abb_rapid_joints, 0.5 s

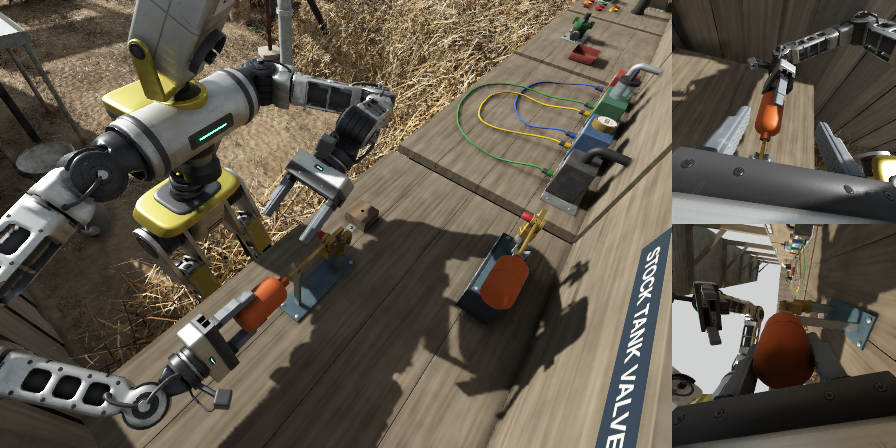R joints 30 77 -53 103 -6 60 139, 381 -206 149, 12 99 0, 34 -4 -94, 55. L joints 85 28 -67 106 111 -56 -22, 377 -90 284, -10 -84 -53, -99 12 0, 79. Torso joints 395. Base. Camera 624 -383 731, -30 58 -76, 84 54 8
T_ROB_R: MoveAbsJ [30.3,77.1,-52.8,103.4,-5.7,60.3,138.9], vmax, fine, tool0;
T_ROB_R: g_MoveTo 55.4;
T_ROB_L: MoveAbsJ [84.8,27.7,-67.3,106.1,110.9,-55.6,-22.0], vmax, fine, tool0;
T_ROB_L: g_MoveTo 78.8;
Set_torso [395.0];
Set_base [0.0,0.0,0.0];

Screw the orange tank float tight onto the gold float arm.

T_ROB_R: MoveAbsJ [28.9,77.6,-51.3,103.7,-5.7,59.9,130.3], vmax, fine, tool0;
T_ROB_R: g_MoveTo 67.4;
Set_base [-0.1,-0.1,0.0];
